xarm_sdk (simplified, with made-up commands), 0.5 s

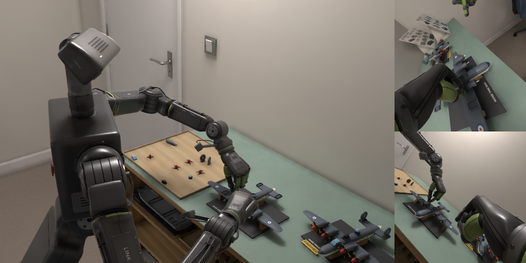R 438 -136 159, 45 47 -76, 54 53 65, 0, tips 21 44 80, 18 48 124, 6 44 74, -10 40 66, -22 38 59. L 506 82 78, 2 -5 -100, -37 93 -6, 0, tips 14 -40 124, 18 -50 124, 6 -44 68, -10 -41 60, -22 -40 55. Base. Camera -28 -1123 969, 28 85 -45, 95 -31 1
right.set_servo_cartesian([437.9, -136.1, 159.2, 139.5, -0.8, 135.0])
right.set_gripper_position(0)
right.move_thumb(20.8, 44.2, 80.4)
right.move_index(17.7, 47.5, 124.5)
right.move_middle(5.9, 43.8, 74.3)
right.move_ring(-9.7, 40.0, 66.4)
right.move_little(-22.4, 38.4, 59.3)
left.set_servo_cartesian([506.3, 82.4, 77.7, -176.6, 0.0, -158.5])
left.set_gripper_position(0)
left.move_thumb(14.1, -40.0, 123.8)
left.move_index(17.9, -50.4, 124.1)
left.move_middle(6.3, -43.9, 67.6)
left.move_ring(-10.1, -41.4, 60.4)
left.move_little(-21.7, -40.4, 54.6)
base.move(0.0, 0.0, 0.0)

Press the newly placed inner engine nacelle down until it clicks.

right.set_servo_cartesian([440.5, -135.5, 158.3, 139.6, -0.9, 135.0])
right.move_thumb(20.7, 44.3, 80.5)
right.move_index(17.1, 47.4, 124.6)
right.move_middle(6.1, 43.9, 75.1)
right.move_ring(-9.7, 40.0, 66.3)
right.move_little(-22.4, 38.4, 59.2)
left.set_servo_cartesian([504.1, 85.0, 83.6, -178.1, -0.4, -158.7])
left.move_thumb(15.1, -44.0, 121.8)
left.move_index(18.0, -52.2, 125.1)
left.move_middle(6.3, -43.9, 67.7)
left.move_ring(-10.5, -42.0, 59.6)
left.move_little(-21.3, -40.4, 54.6)
base.move(0.0, -0.1, 0.0)
